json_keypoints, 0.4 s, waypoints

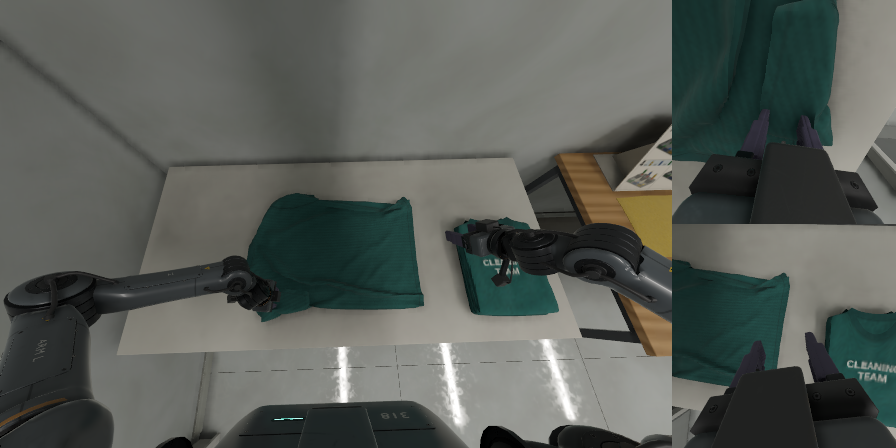R 410 -356 274, 49 13 -86, 27 -96 1, 59. L 267 221 30, -1 0 -100, -100 10 1, 41. Base. Camera 216 -2 866, 36 -1 -93, -3 -100 0
{"right": {"points": [351.5, -371.9, 378.0, 399.2, -318.5, 274.0, 420.3, -394.3, 274.5]}, "left": {"points": [268.0, 221.0, 150.1, 236.8, 223.8, 30.2, 297.9, 217.7, 29.9]}, "base": [0.0, 0.0, 0.000]}

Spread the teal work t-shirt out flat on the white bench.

{"right": {"points": [351.5, -372.0, 378.5, 399.3, -318.6, 274.5, 420.3, -394.4, 275.0]}, "left": {"points": [268.9, 224.3, 140.5, 237.6, 227.0, 20.6, 298.8, 221.0, 20.3]}, "base": [-0.2, -0.2, 0.000]}
